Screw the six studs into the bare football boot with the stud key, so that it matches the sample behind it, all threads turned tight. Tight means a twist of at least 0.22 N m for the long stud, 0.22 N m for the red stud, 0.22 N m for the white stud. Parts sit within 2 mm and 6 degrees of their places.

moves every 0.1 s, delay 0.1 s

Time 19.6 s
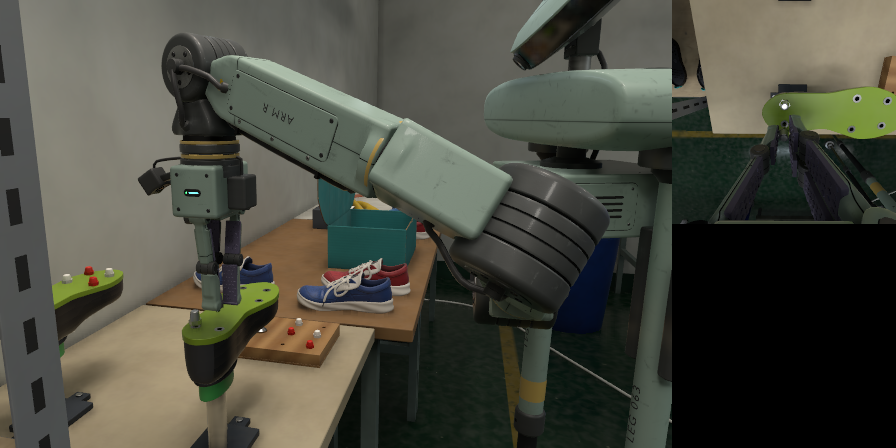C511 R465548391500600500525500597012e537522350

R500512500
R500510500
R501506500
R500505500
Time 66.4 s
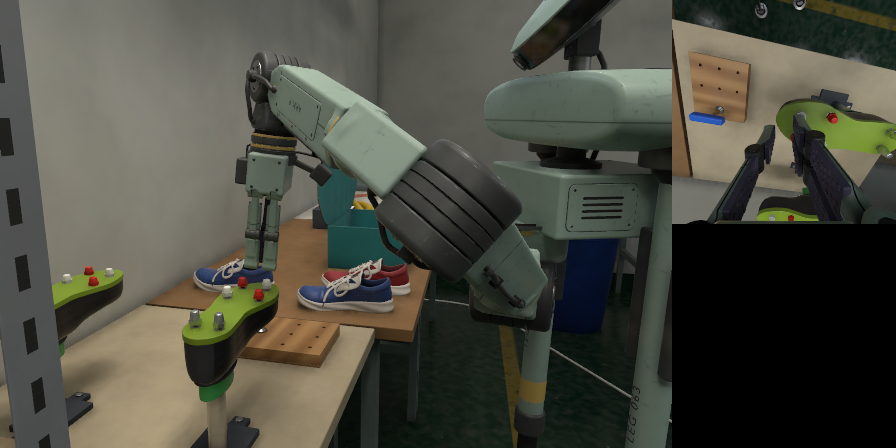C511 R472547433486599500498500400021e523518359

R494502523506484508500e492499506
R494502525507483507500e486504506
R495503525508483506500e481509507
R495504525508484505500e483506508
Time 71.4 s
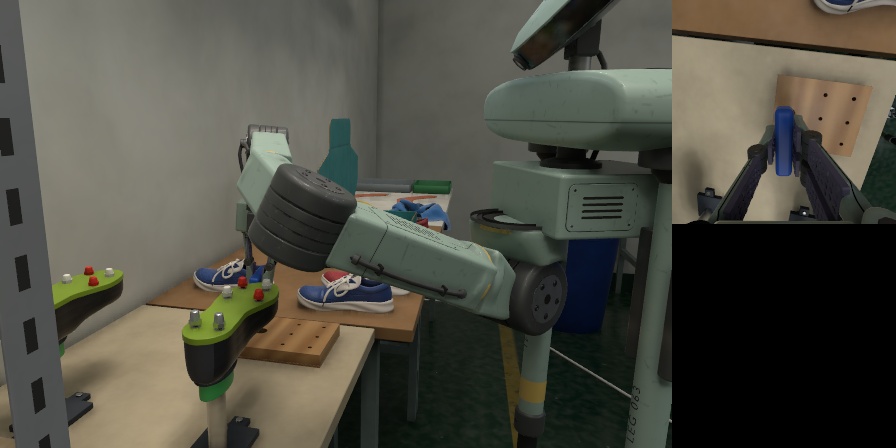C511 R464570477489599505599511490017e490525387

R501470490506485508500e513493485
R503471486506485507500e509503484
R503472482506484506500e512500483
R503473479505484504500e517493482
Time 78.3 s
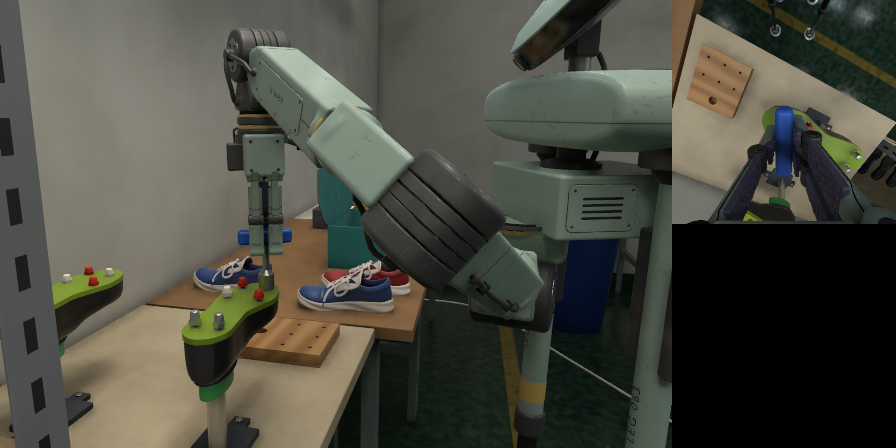C511 R474540426501600500522500402017e520520360

R499498500500452501500
R500499500500445501500e523475504
R500499500500443501500e514485503
R500500500500442500500e504496501
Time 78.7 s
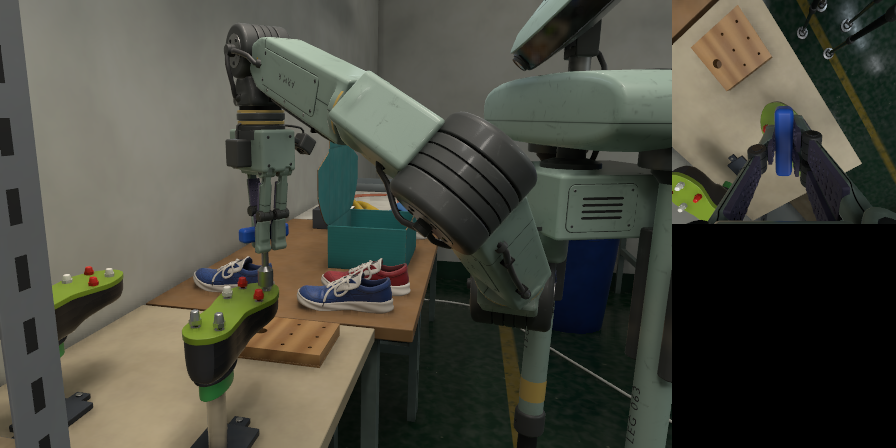C511 R474539426500600500573500431017e527511361

R500500500500443500500e501499500
R500500500500444500500e500500500
R500499500500443501500e498502499
R500499500500442501500e500500500
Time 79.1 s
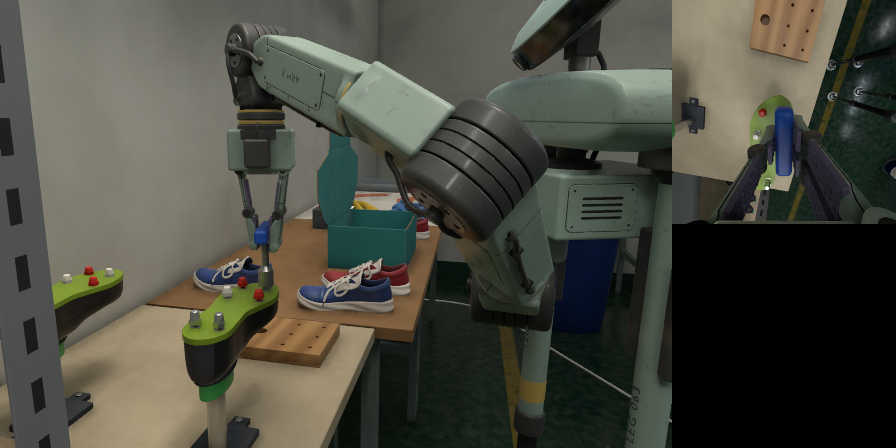C511 R474539426500600500600500507017e529510361

R500500500500443500500e500499500
R500500500500442500500e501498501
R500500500500443500500e501499500
R500499500500444500500e500501500
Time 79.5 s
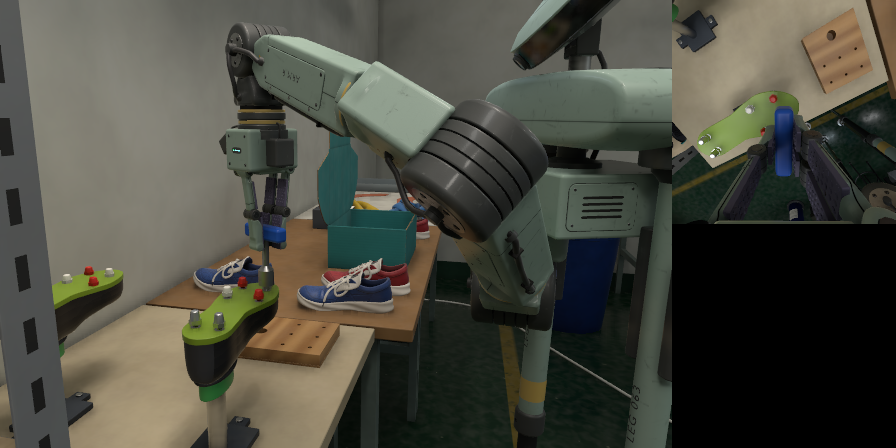C511 R474539426500600500560500580017e529510361

R500499500500444500500e500500500
R500500500500443500500e500501499
R500500500500442500500e498503499
R500500500500444500500e501500500
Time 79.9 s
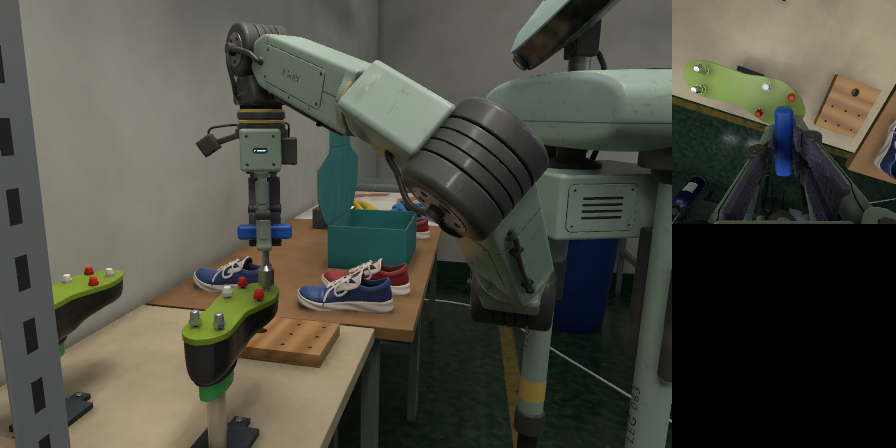C511 R474539426500600500481500598017e529510361

R500499500500443500500e501499500
R500499500500443500500e501498500
R500500500500447500500e499502499
R500503500500466500500e495507497
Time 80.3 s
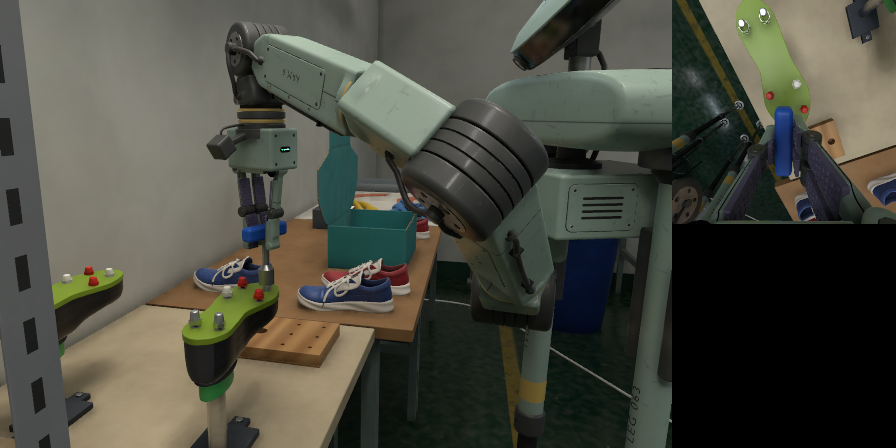C511 R474539426500600500415500552017e529510361

R500505500500488500500e493511496
R500504500e495507498
Re498503499
hold
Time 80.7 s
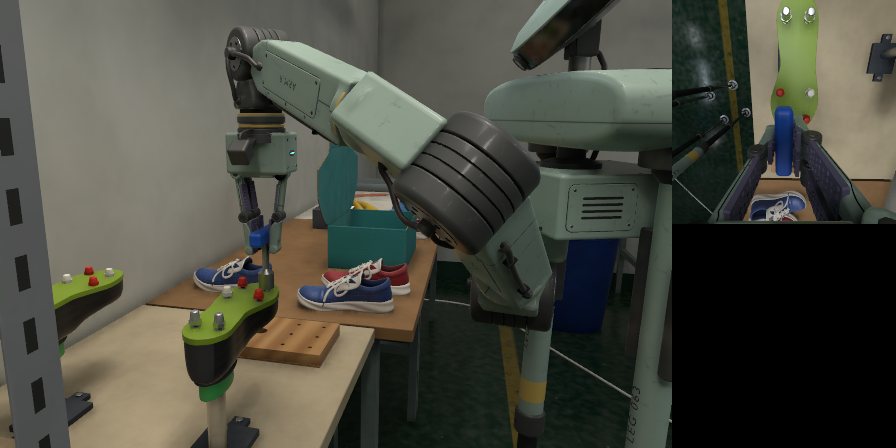C511 R474540426500600500403500524017e527513360

hold
R500501500500523500500
R500501500500546500500
R500501500500555500500e483520498
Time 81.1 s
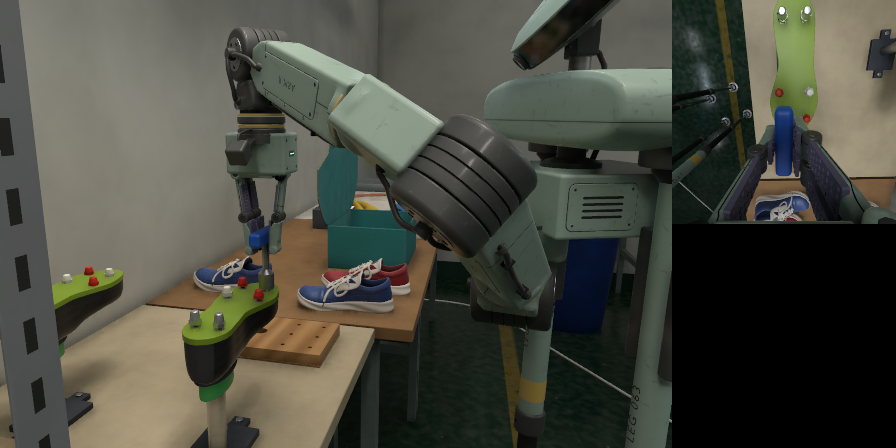C511 R474540426500600500407500536017e525514360

R500501500501557500500e494507500
R500500500501558500500e500502499
R500500500500557500500e502498500
R500500500500557500500e500500500
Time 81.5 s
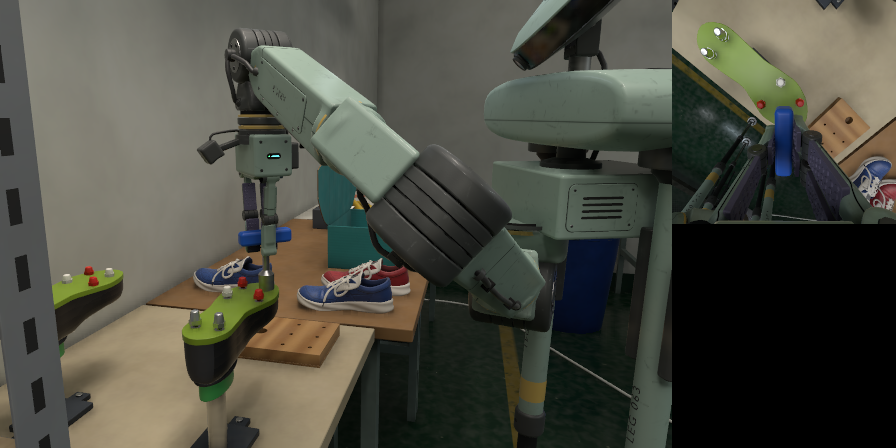C511 R474541426500600500463500593017e521519359

R500500500500556500500e498502500
R500500500500557500500e498502500
R500500500500557500500e501498501
R500500500500556500500e501499500
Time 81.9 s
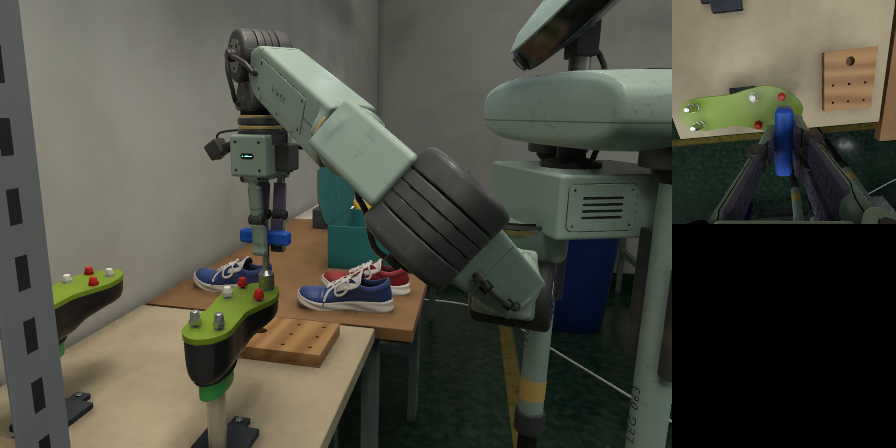C511 R474541426500600500544500590017e521520359

R500500500500556500500e502497500
R500500500499556500500e500500500
R500500500499557500500e498502500
R500500500500557500500e499502500
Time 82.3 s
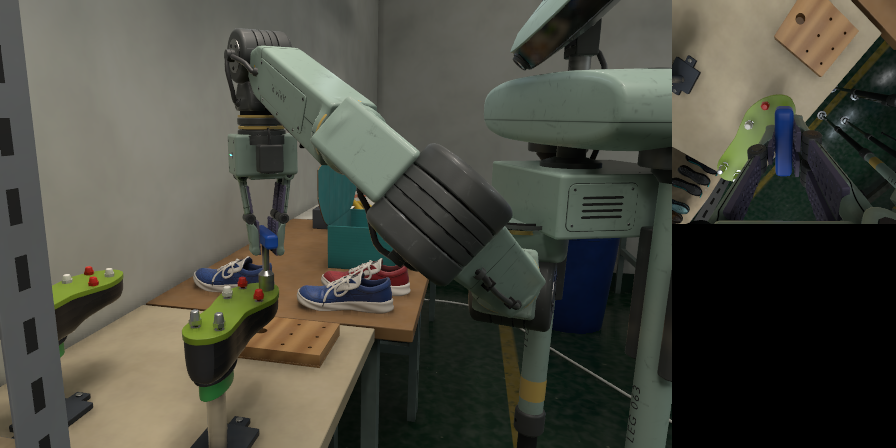C511 R474541426500600500596500529017e521519359

R499500499500556500500e502498499
R499500499500557500500e502499499
R499500500500557501500e502497500
R499500500500557501500e500500500
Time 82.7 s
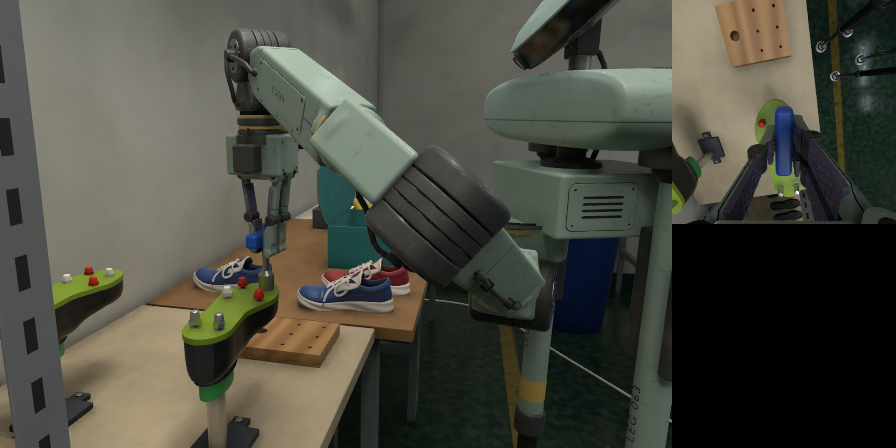C511 R474541426501600500586500449017e521519359

R499500500500555501500e499501500
R499500500500541501500
R499500500500523501500e500500500
R499497500500506501500
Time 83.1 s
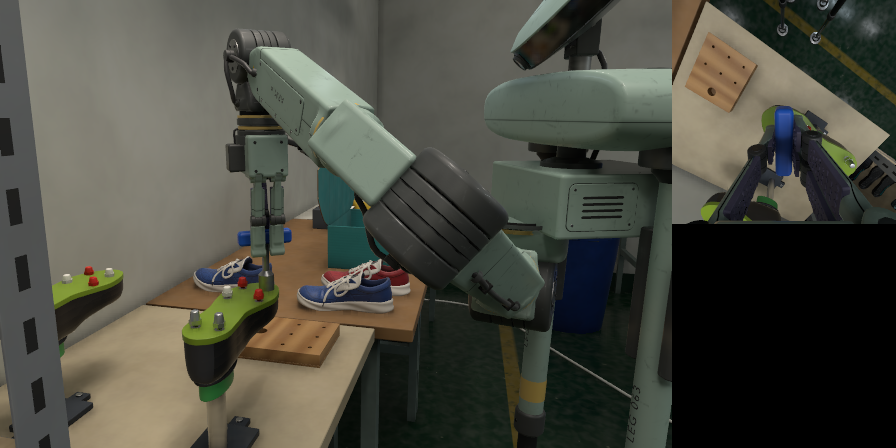C511 R474541426501600500528500404017e520520359

R499495500500491501500
R499496500499470501500
R500498500499452501500e525472504
R500499500500444501500e521479503
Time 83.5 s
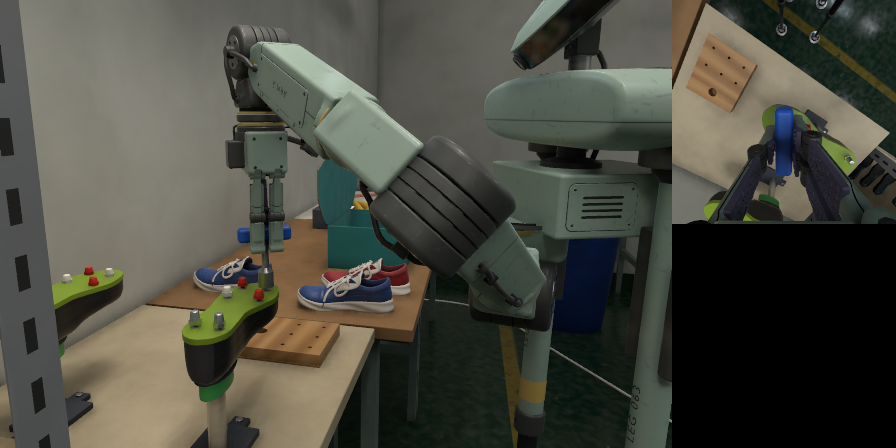C511 R474540426501600500540500408017e523516360

R500499500500444501500e510491501
R499500500500443500500e502499500
R500500500500444500500e502498500
R500500500500444501500e502499500
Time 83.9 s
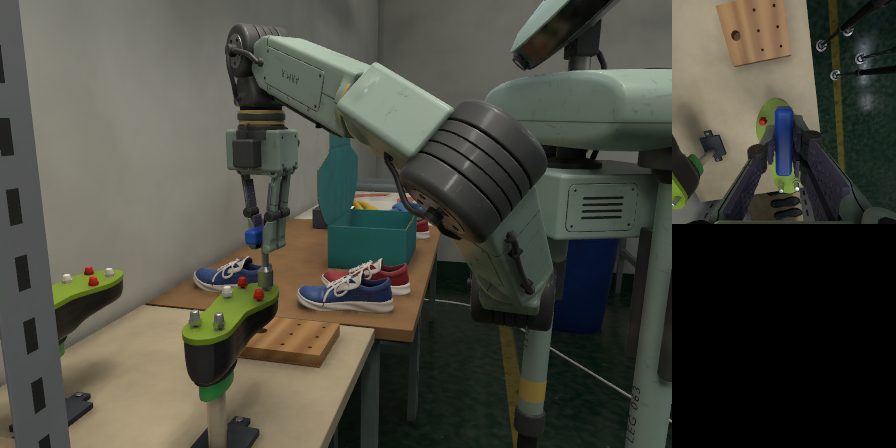C511 R474539426500600500595499468017e528510361

R500499500500443501500e499502499
R500499500500444500500e499502499
R500500500500443500500e500500500
R500500500500442500500e500501499
